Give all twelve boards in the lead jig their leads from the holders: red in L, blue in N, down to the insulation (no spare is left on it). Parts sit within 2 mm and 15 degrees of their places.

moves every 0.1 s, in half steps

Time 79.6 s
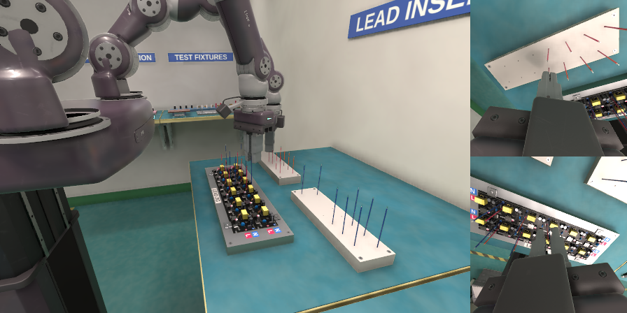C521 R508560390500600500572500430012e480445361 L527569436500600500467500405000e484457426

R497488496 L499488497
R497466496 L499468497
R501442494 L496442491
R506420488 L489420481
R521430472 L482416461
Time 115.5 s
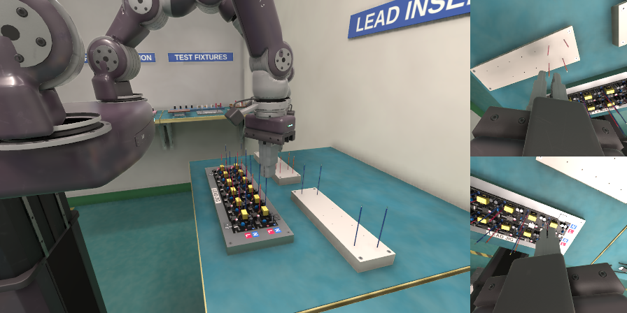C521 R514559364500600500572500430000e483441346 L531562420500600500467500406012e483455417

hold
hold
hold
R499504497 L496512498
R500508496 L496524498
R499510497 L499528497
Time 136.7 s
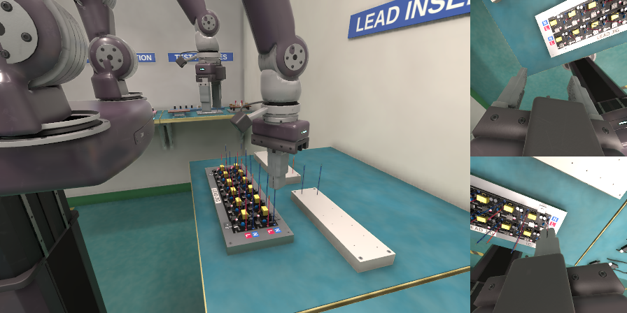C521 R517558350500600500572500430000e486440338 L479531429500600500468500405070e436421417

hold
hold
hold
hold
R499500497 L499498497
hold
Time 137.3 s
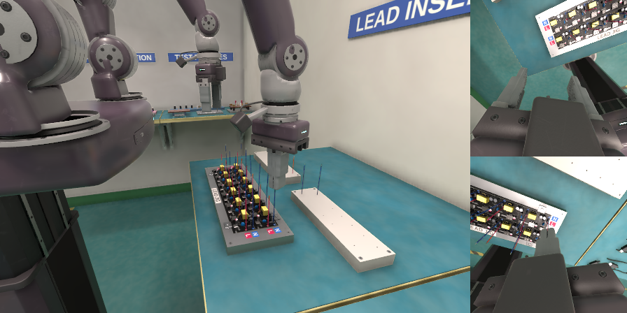C521 R517558350500600500572500430000e486440338 L479531429500600500468500405070e436421417

hold
hold
R499498497
R500498496
R500498496 L498500499
hold
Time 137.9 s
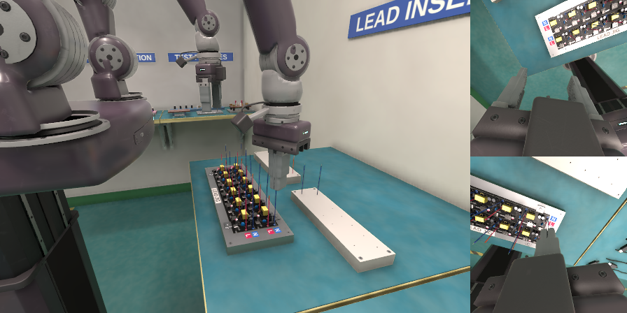C521 R518558350500600500572500431000e486440337 L479531429500600500468500405070e436421417

hold
hold
R499504502
R501510503
R498508499
hold
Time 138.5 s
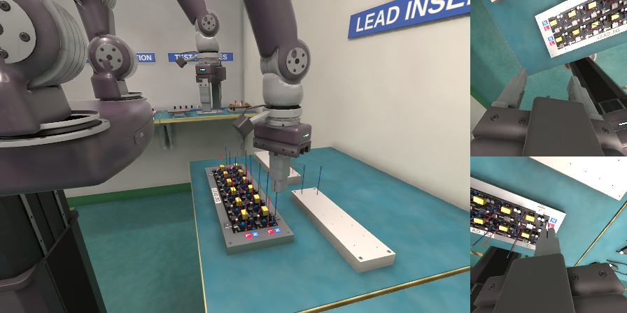C521 R518560350500600500572500430000e487441338 L479531429500600500468500405070e436421417

hold
R496500498500500500512
hold
hold
hold
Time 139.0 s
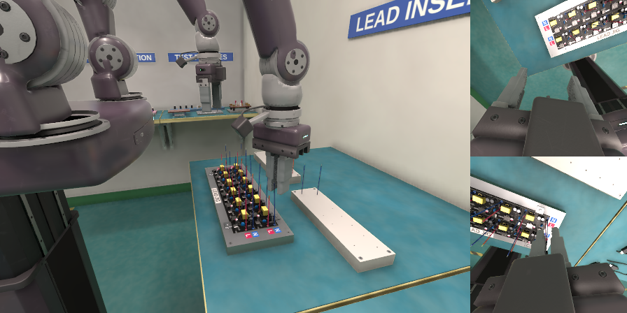C521 R518560350500600500572500430012e487441338 L479531429500600500468500405070e436421417

R498494499
R498476499
R496454498
R491430491
R484414478
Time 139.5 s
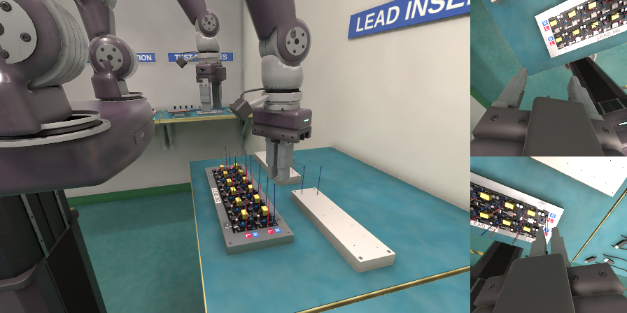C521 R517551349500600500572500431012e481435335 L479531429500600500468500405070e436421417

R470416458
R458428438499500502540
R451448430499500502540 L498498499
R452462428499500502540
R460476441499500502520
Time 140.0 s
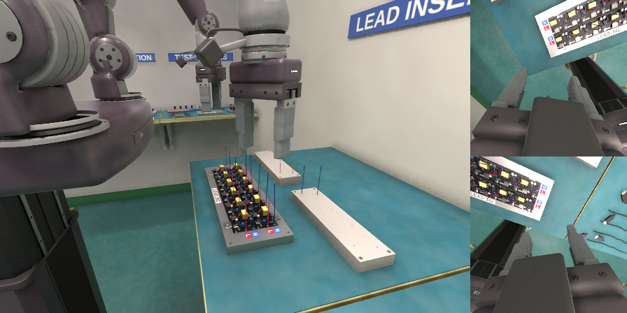C521 R507534334500600501572500431061e463423325 L479531429500600500468500405070e436421417

R470486458
R482494477497500501500
R495498493
hold
hold
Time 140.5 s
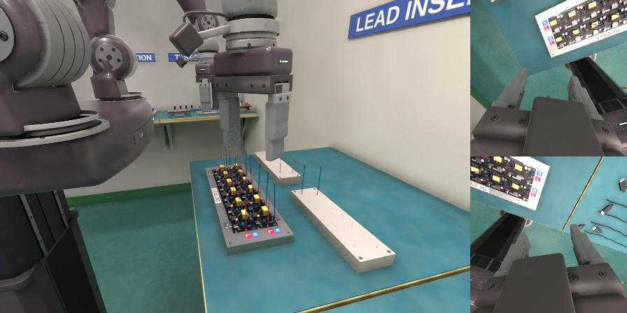C521 R503532328500600500572500431070e458422323 L479531429500600500468500405070e436421417

hold
hold
hold
hold
hold
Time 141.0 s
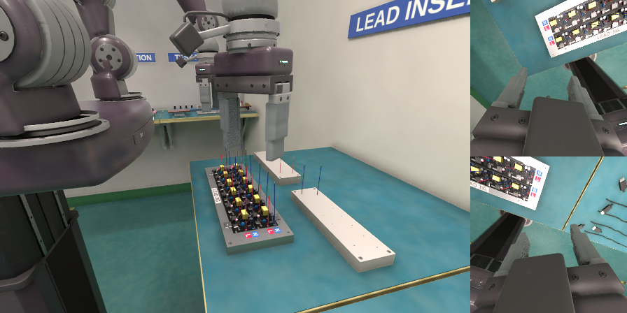C521 R503532328500600500572500431070e459422323 L479531429500600500468500405070e436421417

hold
hold
hold
hold
hold
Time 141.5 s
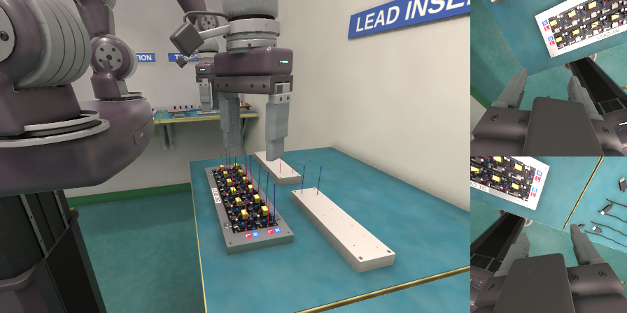C521 R503532328500600500572500431070e459422323 L479531429500600500468500405070e436421417

done
